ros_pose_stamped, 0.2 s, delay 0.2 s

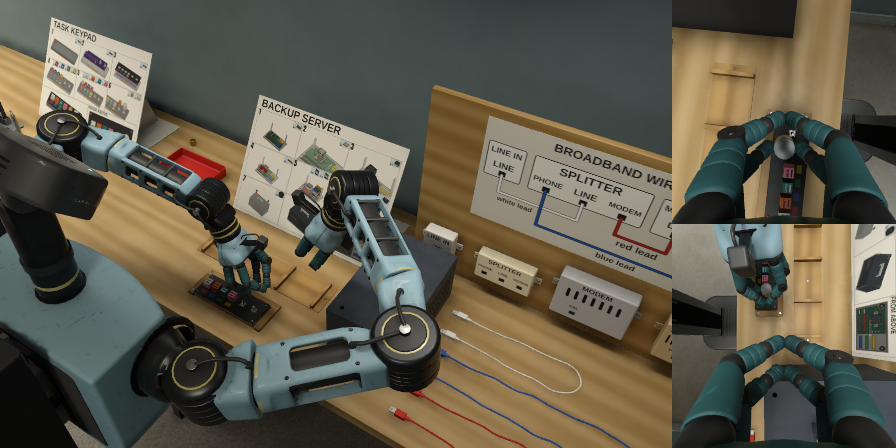R 454 -148 1010, -2 39 -92, 100 0 -2, 0, tips 19 -6 130, 19 7 130, -19 6 130, -19 -7 130. L 414 -31 892, 4 -41 -91, -100 -9 0, 0, tips 19 8 130, 19 -6 130, -19 -18 131, -19 19 131. Base. Camera -215 -634 1872, 61 39 -69, 54 -84 0
right_pose: {position: {x: 0.4535, y: -0.1483, z: 1.0104}, orientation: {x: -0.694, y: -0.692, z: -0.135, w: 0.148}}
right_gripper: {position: 0.0000}
right_thumb: {thumb_x: 0.0186, thumb_y: -0.0058, thumb_z: 0.1302}
right_index: {index_x: 0.0186, index_y: 0.0074, index_z: 0.1302}
right_middle: {middle_x: -0.0186, middle_y: 0.0057, middle_z: 0.1302}
right_ring: {ring_x: -0.0186, ring_y: -0.0074, ring_z: 0.1304}
left_pose: {position: {x: 0.4142, y: -0.0305, z: 0.8922}, orientation: {x: 0.722, y: -0.658, z: 0.158, w: 0.141}}
left_gripper: {position: 0.0000}
left_thumb: {thumb_x: 0.0185, thumb_y: 0.0075, thumb_z: 0.1304}
left_index: {index_x: 0.0186, index_y: -0.0057, index_z: 0.1305}
left_middle: {middle_x: -0.0186, middle_y: -0.0180, middle_z: 0.1310}
left_ring: {ring_x: -0.0186, ring_y: 0.0188, ring_z: 0.1309}
base: {forward: 0.0000, left: 0.0000, turn_left: 0.000}

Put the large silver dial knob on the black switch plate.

right_pose: {position: {x: 0.4537, y: -0.1482, z: 1.0102}, orientation: {x: -0.694, y: -0.692, z: -0.134, w: 0.147}}
right_thumb: {thumb_x: 0.0186, thumb_y: -0.0038, thumb_z: 0.1296}
right_index: {index_x: 0.0186, index_y: 0.0036, index_z: 0.1286}
right_middle: {middle_x: -0.0186, middle_y: 0.0026, middle_z: 0.1287}
right_ring: {ring_x: -0.0186, ring_y: -0.0035, ring_z: 0.1291}
left_pose: {position: {x: 0.3981, y: -0.0399, z: 0.8633}, orientation: {x: 0.686, y: -0.695, z: 0.148, w: 0.155}}
left_thumb: {thumb_x: 0.0185, thumb_y: 0.0050, thumb_z: 0.1294}
left_index: {index_x: 0.0186, index_y: -0.0024, index_z: 0.1285}
left_middle: {middle_x: -0.0186, middle_y: -0.0119, middle_z: 0.1290}
left_ring: {ring_x: -0.0186, ring_y: 0.0127, ring_z: 0.1290}
base: {forward: 0.0000, left: 0.0001, turn_left: 0.000}
